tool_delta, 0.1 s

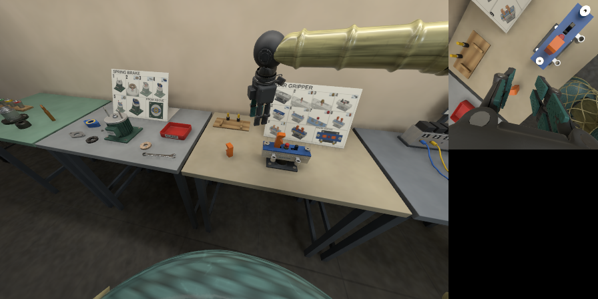R 135 297 525, 5 98 21, 19 19 -96, 41. Base. Camera 532, 0 67 74, 100 0 0

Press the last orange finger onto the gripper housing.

R470489503493498542500 B500500500
